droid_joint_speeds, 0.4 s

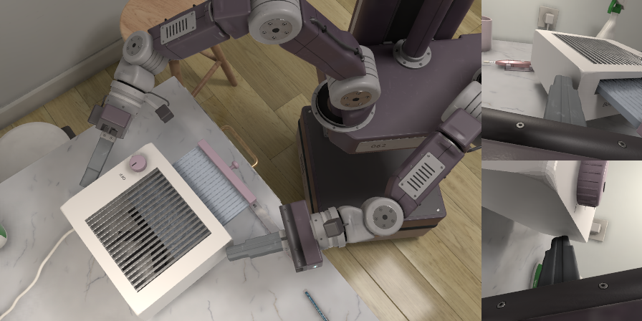R joints 92 32 89 87 56 -45, 260 -726 864, 81 -48 -33, 45 14 88, 0. L joints -51 60 48 103 33 70, 417 -471 859, 12 -98 -14, -99 -12 1, 0. Torso joints 361. Camera 632 -477 1733, -41 4 -91, 9 100 0

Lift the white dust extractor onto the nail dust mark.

[0.11, 0.39, -0.71, -0.21, 0.10, 0.35, 1.00, -0.27, 0.07, -0.13, 0.07, -0.26, 0.00, 1.00, 0.000]
